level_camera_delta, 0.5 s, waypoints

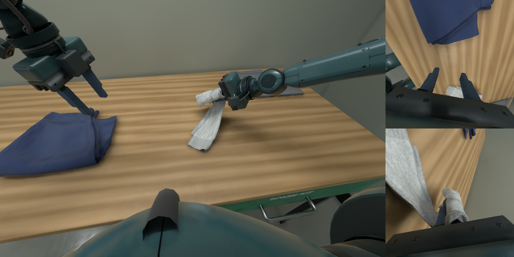R 65 304 451, -69 54 47, -54 -83 16, 3. L -239 206 292, 13 98 12, 27 -15 95, 50. Base. Head -9 46. Camera 1191, 0 72 70, 100 0 0

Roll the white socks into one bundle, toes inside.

R506500508473524518497 L500500500 B500500500 E500499
